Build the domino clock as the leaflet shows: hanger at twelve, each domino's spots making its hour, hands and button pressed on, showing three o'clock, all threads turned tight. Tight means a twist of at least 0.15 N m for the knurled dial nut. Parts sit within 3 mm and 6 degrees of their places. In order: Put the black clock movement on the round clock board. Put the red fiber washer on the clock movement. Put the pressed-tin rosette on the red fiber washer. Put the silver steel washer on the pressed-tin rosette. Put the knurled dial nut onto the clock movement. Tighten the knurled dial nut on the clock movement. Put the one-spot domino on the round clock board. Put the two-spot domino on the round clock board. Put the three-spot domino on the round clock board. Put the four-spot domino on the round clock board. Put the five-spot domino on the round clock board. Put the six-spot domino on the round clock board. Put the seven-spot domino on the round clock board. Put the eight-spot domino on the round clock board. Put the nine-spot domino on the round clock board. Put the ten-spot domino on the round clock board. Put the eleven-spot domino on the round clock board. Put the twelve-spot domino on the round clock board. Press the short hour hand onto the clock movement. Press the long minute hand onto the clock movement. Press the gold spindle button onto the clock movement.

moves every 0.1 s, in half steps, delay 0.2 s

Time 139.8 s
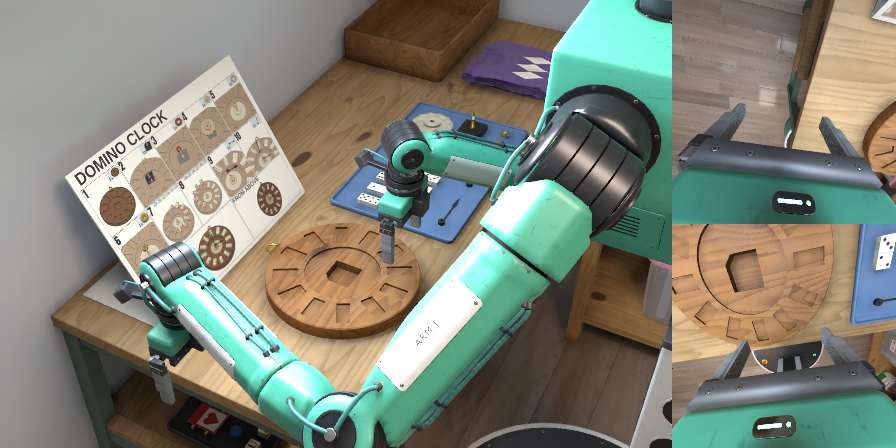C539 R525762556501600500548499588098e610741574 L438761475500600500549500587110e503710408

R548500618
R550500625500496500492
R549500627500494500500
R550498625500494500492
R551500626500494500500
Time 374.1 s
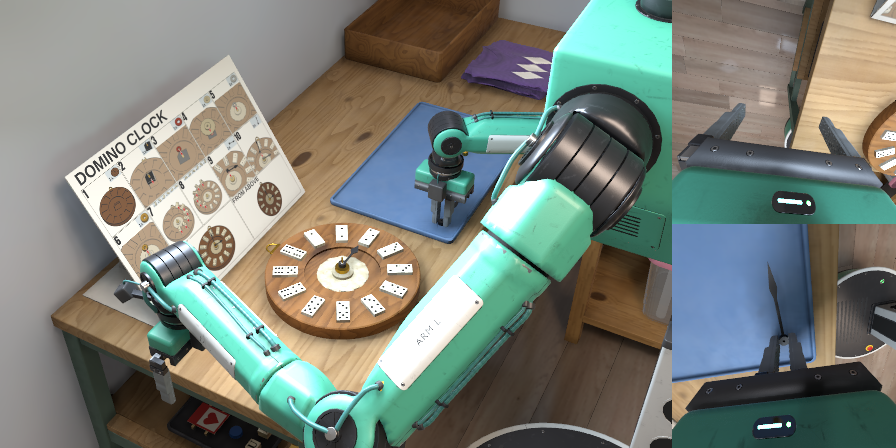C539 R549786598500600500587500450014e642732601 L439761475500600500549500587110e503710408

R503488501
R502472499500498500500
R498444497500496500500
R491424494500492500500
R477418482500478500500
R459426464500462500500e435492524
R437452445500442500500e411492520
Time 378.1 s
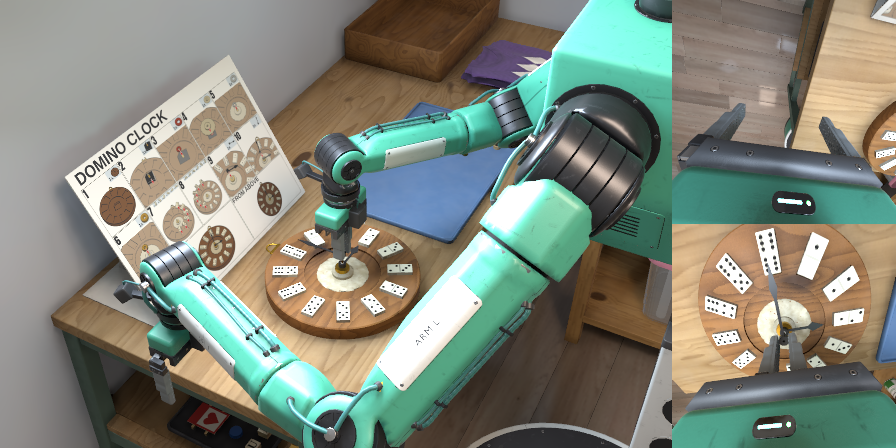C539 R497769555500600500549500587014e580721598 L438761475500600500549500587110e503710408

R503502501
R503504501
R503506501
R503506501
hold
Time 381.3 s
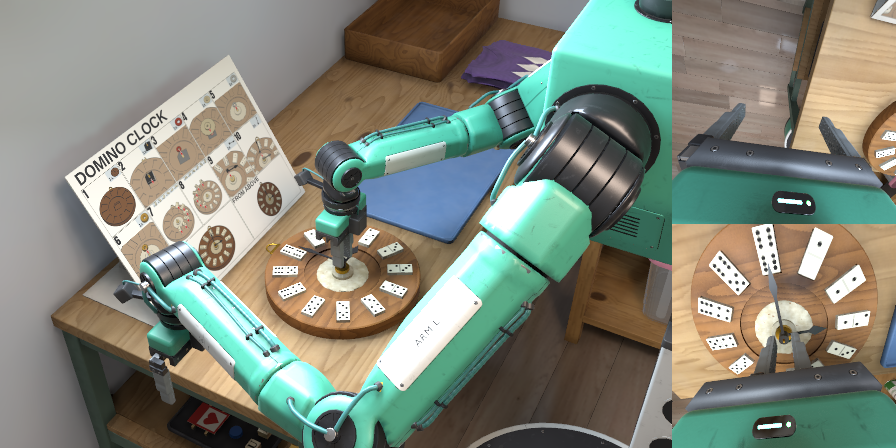C539 R497772555500600500549500587022e580722597 L438761475500600500549500587110e503710407

R505472504
R509488511
R523498528
R536498550
R553500578
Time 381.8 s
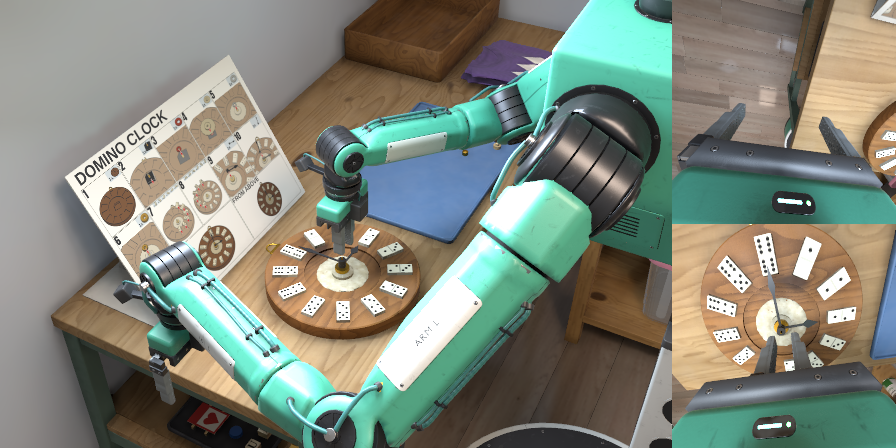C539 R498765557500600500549500587022e580720599 L438761475500600500549500587110e503710408

R564498594e570490570
R571500606e580482575
R574500610
R577500612
R577498612
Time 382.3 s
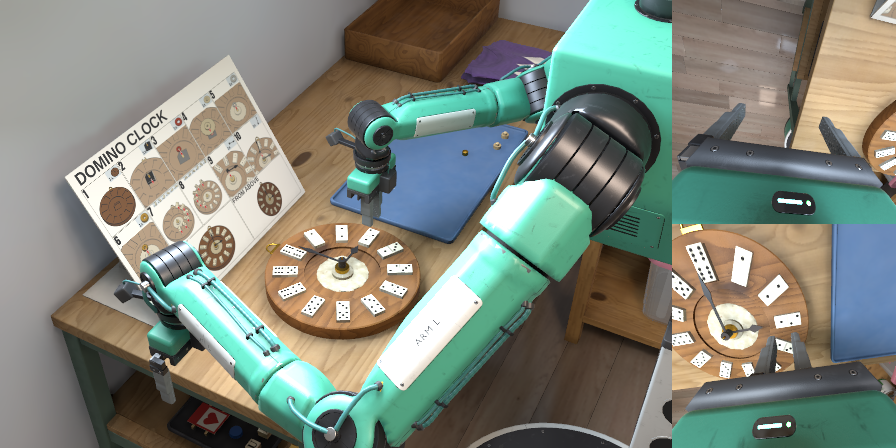C539 R513765580500600500549500587022e596719614 L439761475500600500549500587110e503710407

R577498612
R577500612500500500503
R577500612
R576498613
R575498611e578442541
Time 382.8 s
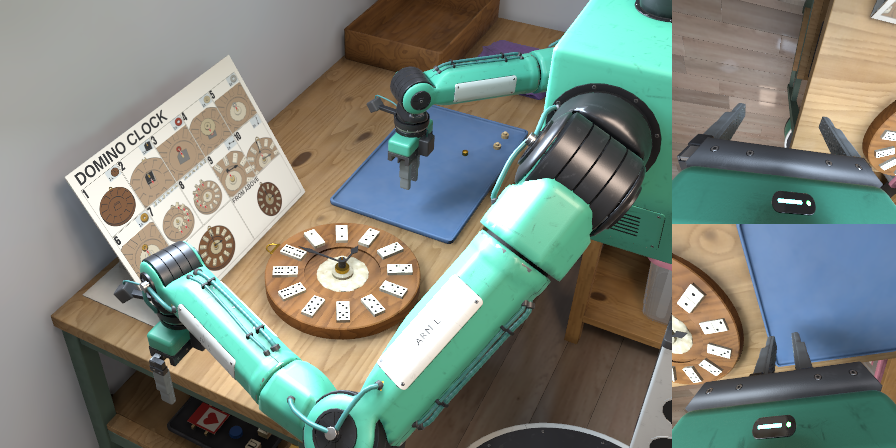C539 R533765609500600500549500587025e622711630 L439761475500600500549500587110e503710408

R576500610
R577502612
R575508609
R572518608
R566530598
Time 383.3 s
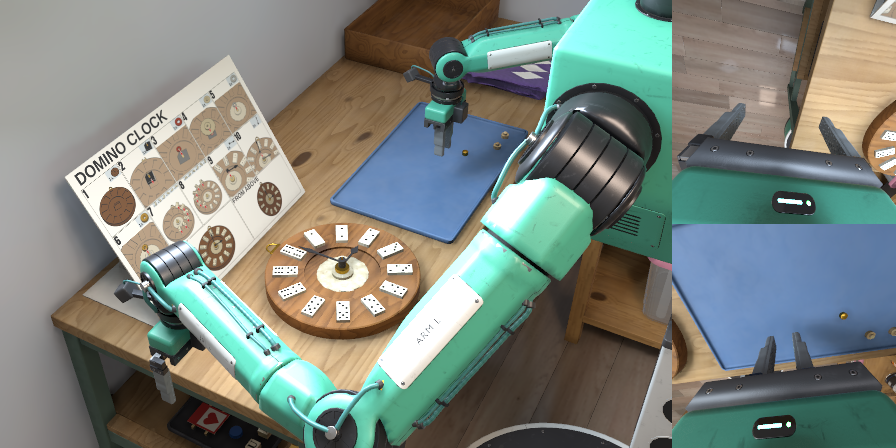C539 R553766639500600500549500587025e643696640 L439761475500600500549500587110e503710408

R553540578
R540542555
R524538530
R511528514
R504516502
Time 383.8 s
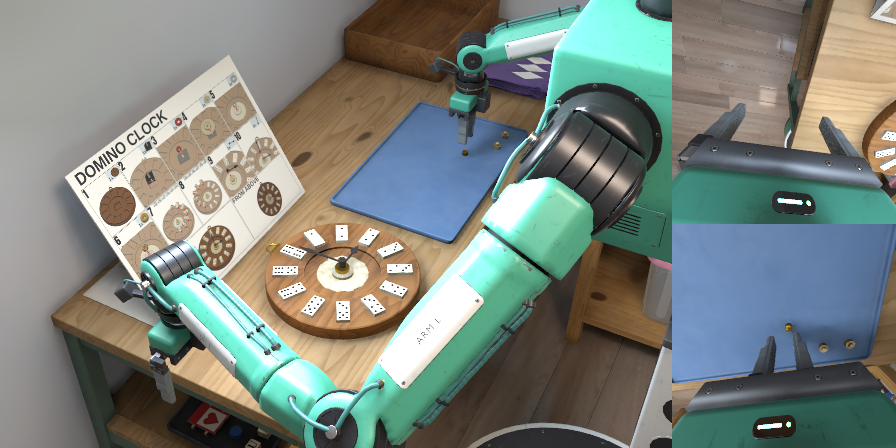C539 R567775660500600499549501587025e653688642 L439761475500600500549500587110e503710408

hold
hold
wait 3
R501498497
R500498496
hold
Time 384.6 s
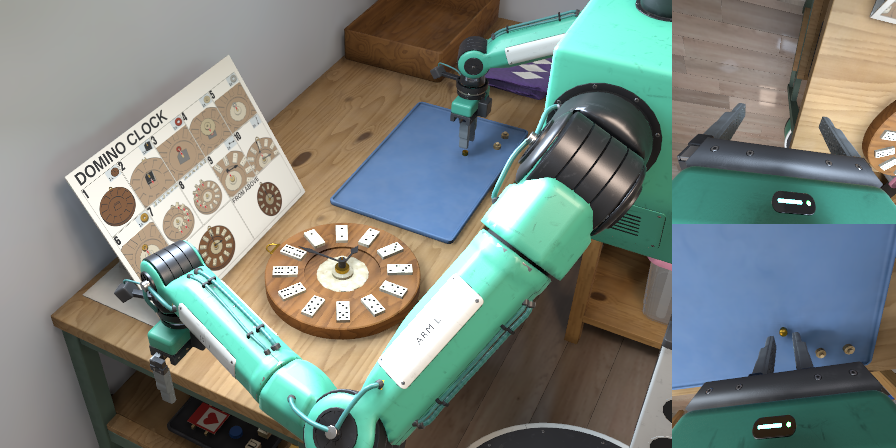C539 R568778661500600500549500587025e653690641 L439761475500600500549500587110e503710408

hold
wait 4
R500502500
R501510502
R501522502
R502530499
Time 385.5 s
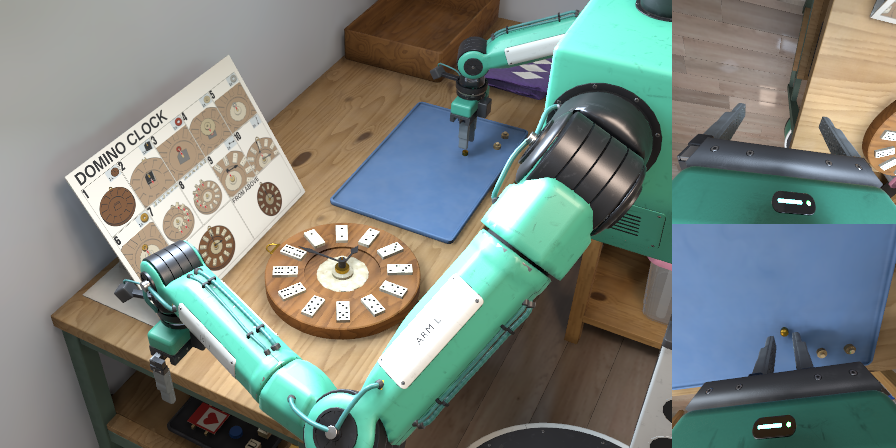C539 R568779660500600500549500587025e653690641 L439761475500600500549500587110e503710408

R501526497
R502516499
R502506499
R501502497500500500475
hold
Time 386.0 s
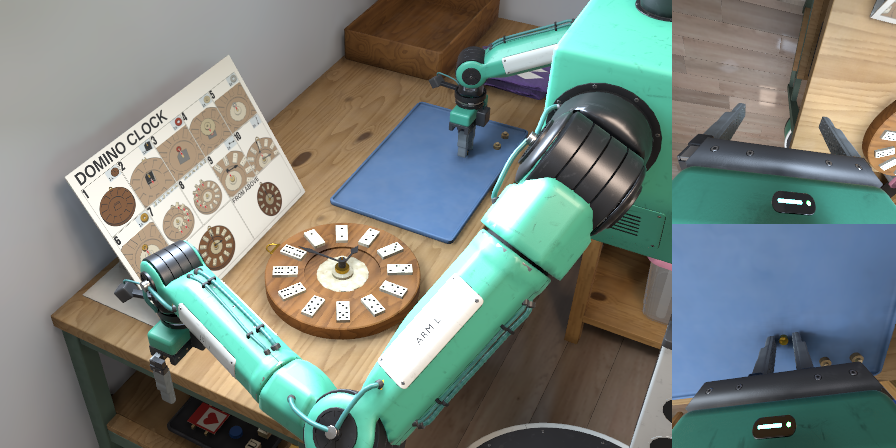C539 R568785661500600500549500587025e651693640 L439761475500600500549500587110e503710408

hold
hold
R502496499
R502486499
R502472499
R499444494
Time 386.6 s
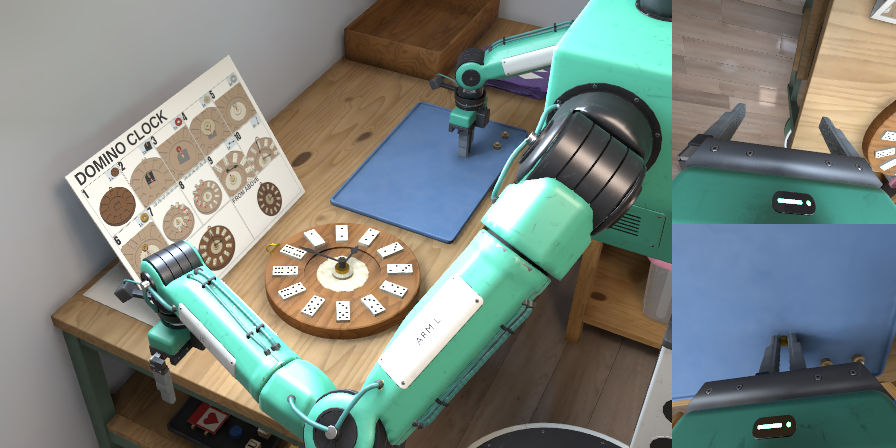C539 R568785661500600500549500587013e651694639 L439761475500600500549500587110e503710408

R494422487
R482416471
R469426451
R452452424
R438478404e452536495
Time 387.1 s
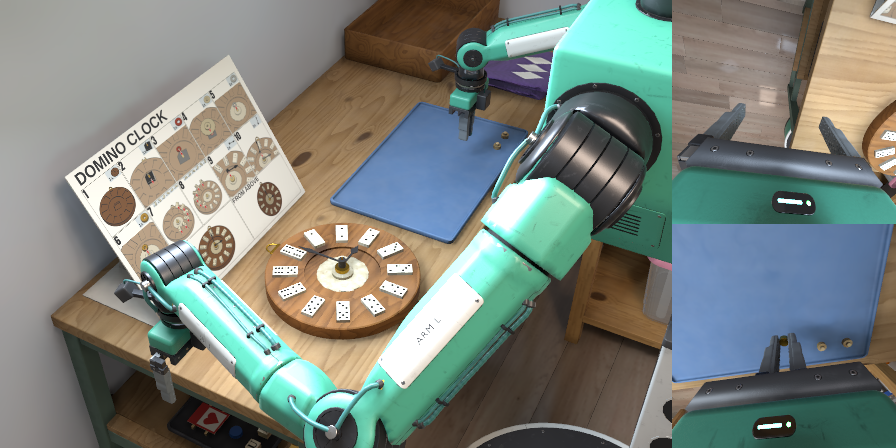C539 R566771658500600500549500587013e654687642 L439761475500600500549500587110e503710408

R430494393
R427496388
R428498385
R426498386
R426498386
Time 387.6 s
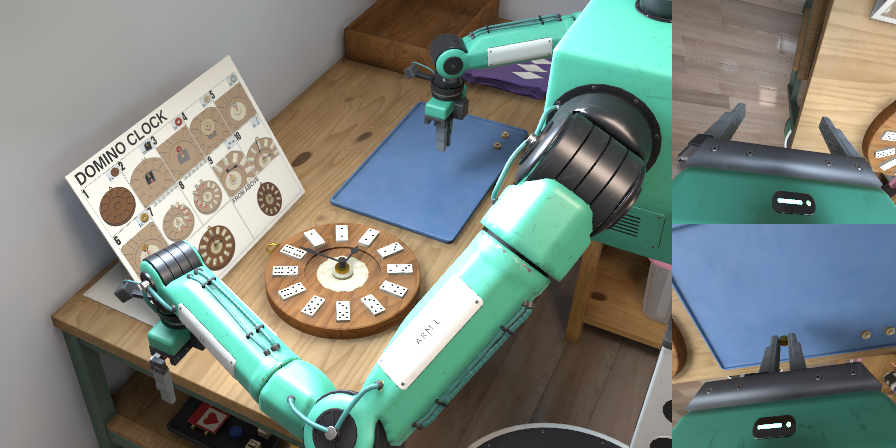C539 R549764634500600500549500587013e642696640 L439761475500600500549500587110e503710408

R427498388
R427498388
R426498386
R427498388
R430498388
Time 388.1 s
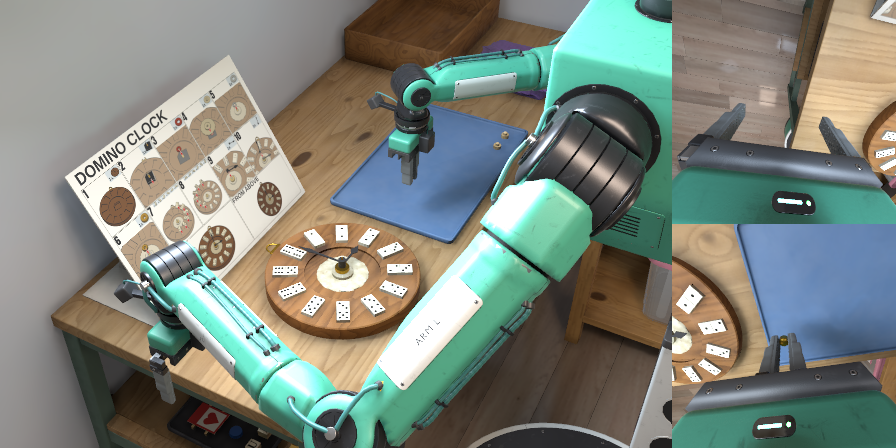C539 R529764604500600500549500587013e619711630 L439761475500600500549500587110e503710408

R429498386e403522436
R428498389
R431498394
R437500403
R451504422
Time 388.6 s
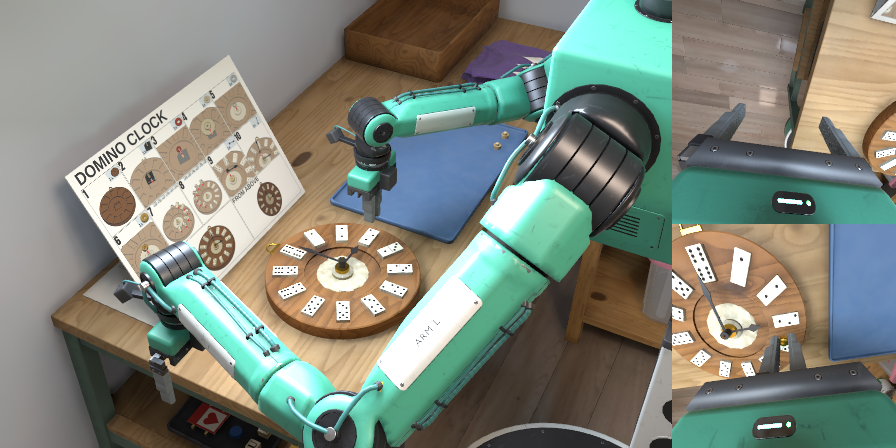C539 R509764574501600500549500587013e594719613 L438761475500600500549500587110e503710407

R464506442
R483510468
R493512485
R500508496
hold
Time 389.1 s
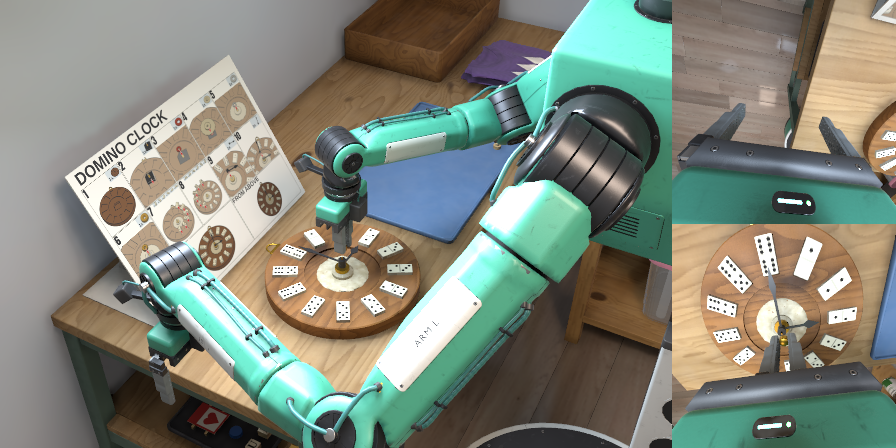C539 R497766556500600500549500587013e579721599 L438761475500600500549500587110e503710407

hold
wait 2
R504498502
R505500504
hold
hold
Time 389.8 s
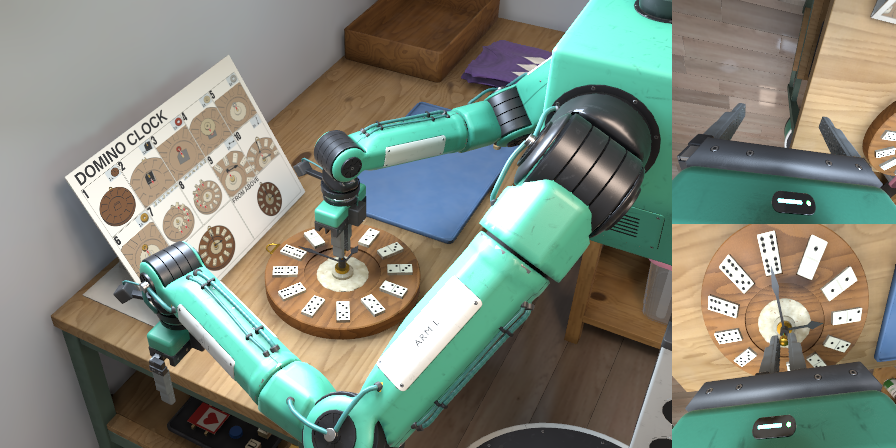C539 R497767555500600500549500587013e579721598 L438761475500600500549500587110e503710407

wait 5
R500502500
R500506500
R501508502
R503506501
R503504501
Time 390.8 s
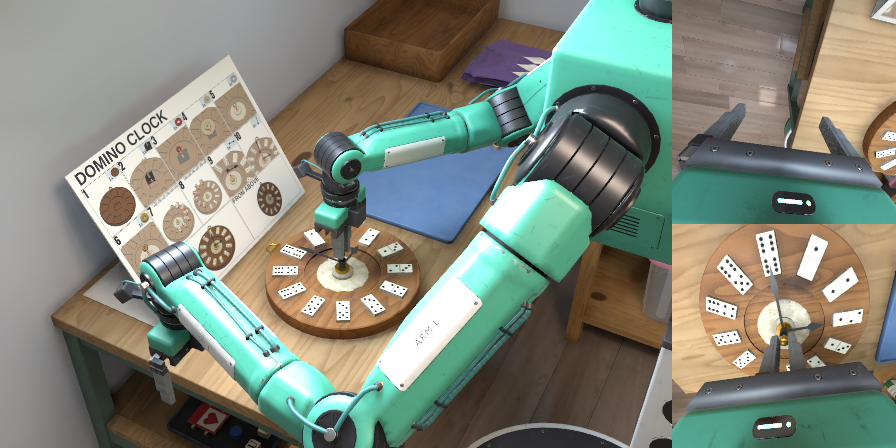C539 R496769555500600500549500587013e579721598 L438761475500600500549500587110e503710408

R503504501
hold
R503502501
R503504501
hold
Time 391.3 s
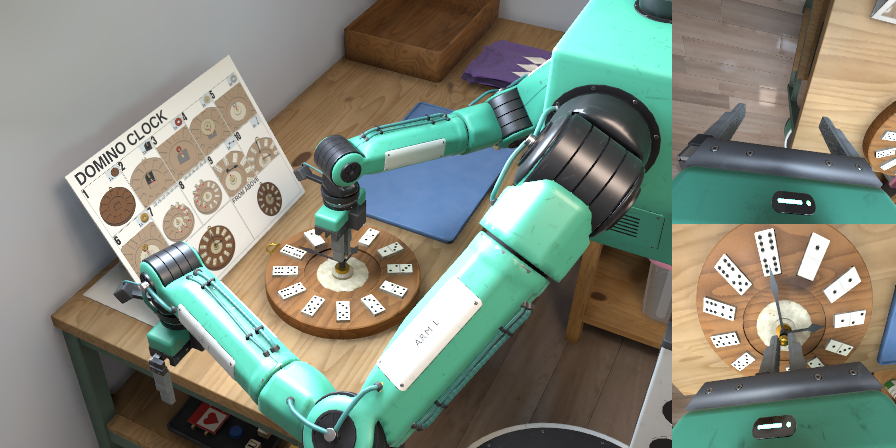C539 R496770555500600500549500587013e580721598 L438761475500600500549500587110e503710407

hold
hold
R501502502
R501506502
R503508501
R503510501
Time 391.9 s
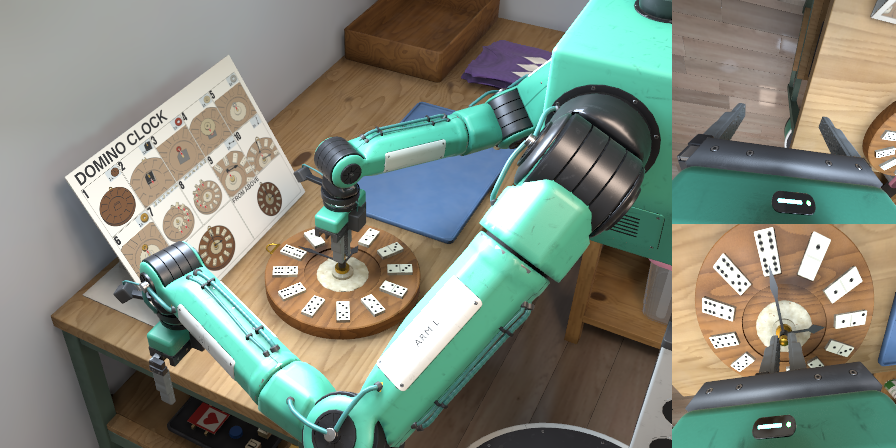C539 R496771556500600500549500587013e580722597 L438761475500600500549500587110e503710408

R503512501
R503512501
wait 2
R503508501
R503504501
R503502501
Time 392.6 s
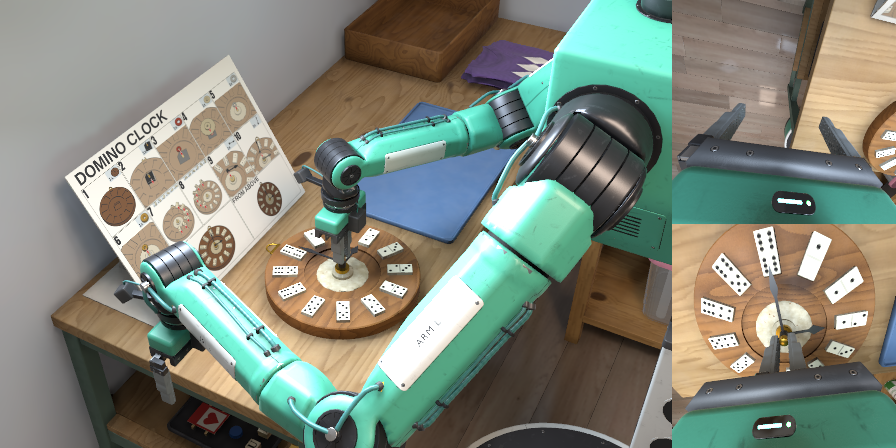C539 R497771555500600500549500587013e580722597 L439761475500600500549500587110e503710408

R503500501
hold
hold
R503500501500500500510
R503500501500500500508
hold
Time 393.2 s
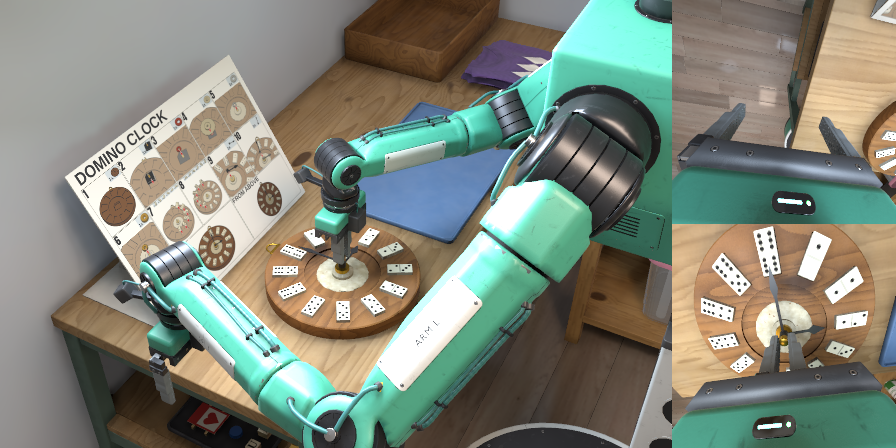C539 R496771555500600500549500587013e580722597 L438761475500600500549500587110e503710408

hold
R503488501
R503472501e492488510
R504448502
R508428505
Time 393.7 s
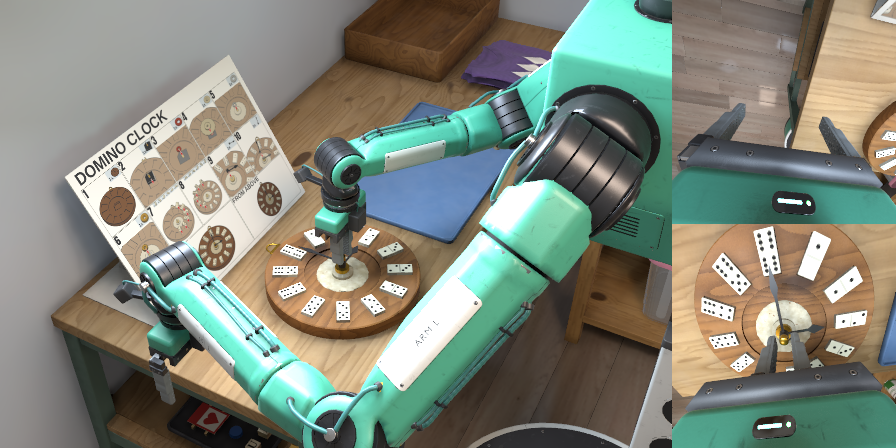C539 R497770555500600500549500587021e580722597 L438761475500600500549500587110e503710407

R517420513500500500508
R532424525
R547434534500500500511e520478554
R560446543e525458581
R567458547500500500509e528438598
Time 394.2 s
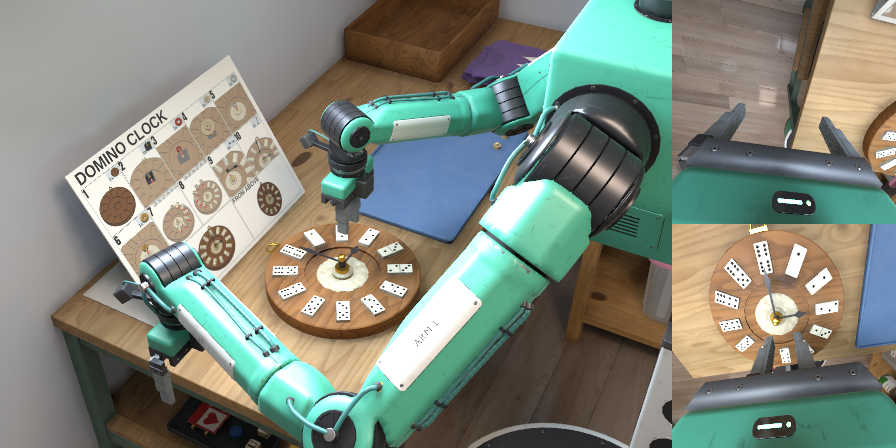C539 R501752559500600500549500587037e580718603 L438761475500600500549500587110e503710408

R571464550e537440590
R569466549499500498509e543448577
R567466547e545452568
R560470543499500498504e544460555
R546478532
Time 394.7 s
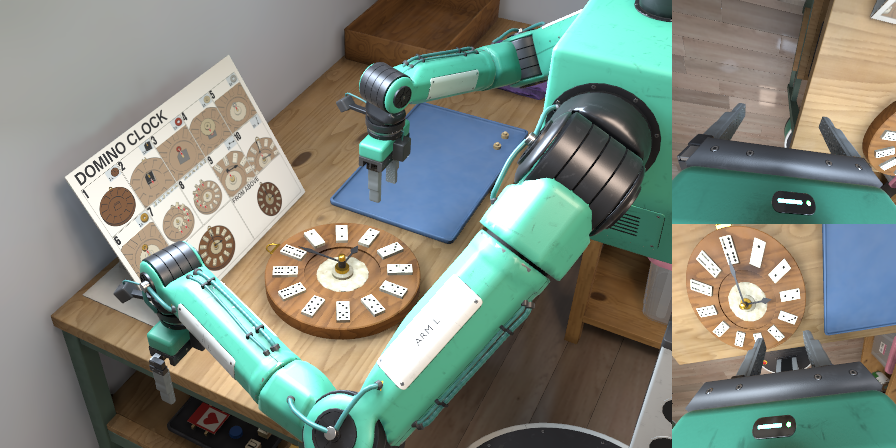C539 R518741571499600500549500587056e589705625 L439761475500600500549500587110e503710408

R528488518
R514494508
hold
hold
hold
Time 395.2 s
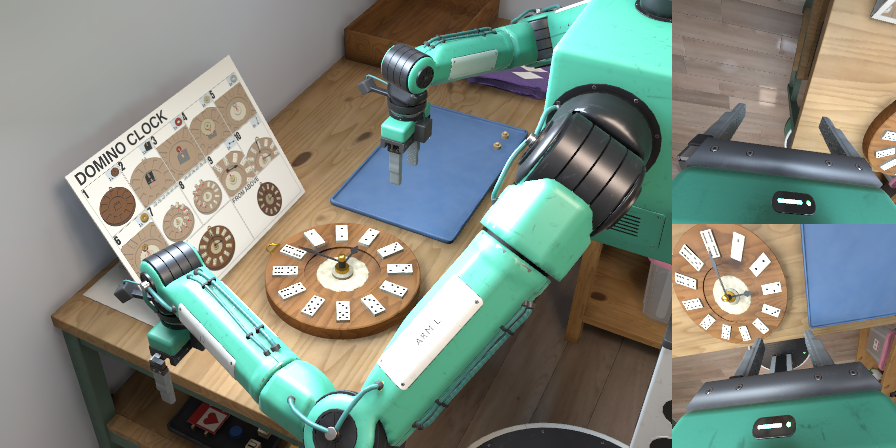C539 R526737577500600500549500587060e598700634 L439761475500600500549500587110e503710407

hold
hold
hold
hold
hold
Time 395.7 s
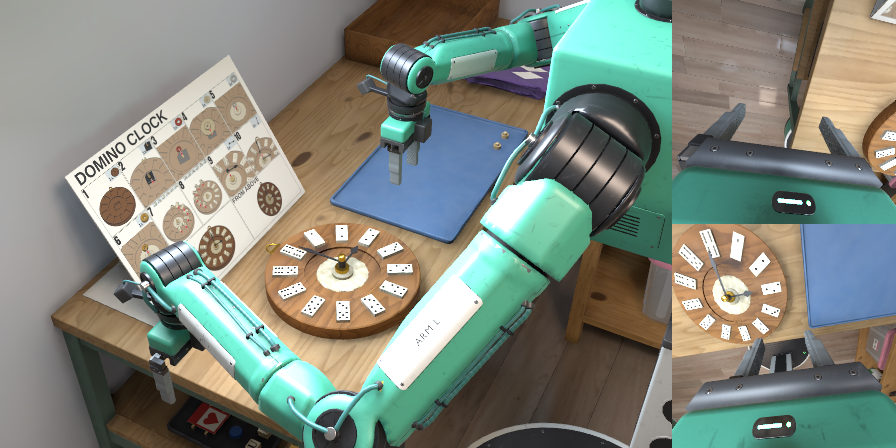C539 R526737577500600500549500587060e598700634 L439761475500600500549500587110e503710408

hold
hold
hold
hold
hold
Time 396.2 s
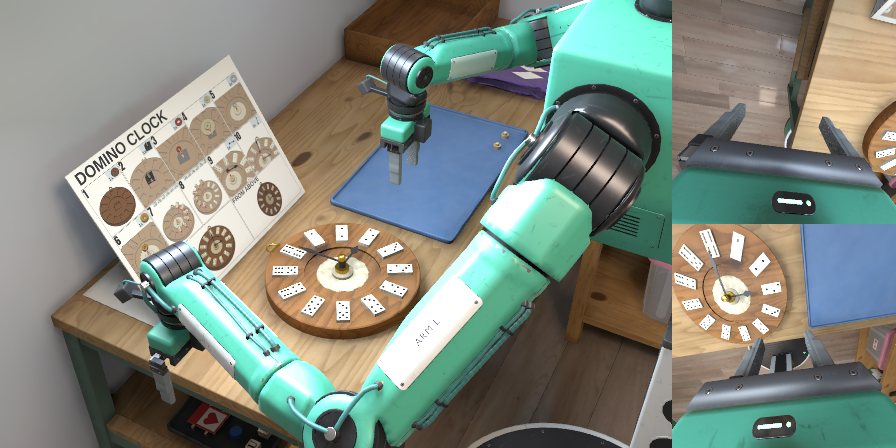C539 R526737577500600500549500587060e598700634 L439761475500600500549500587110e503710408

done
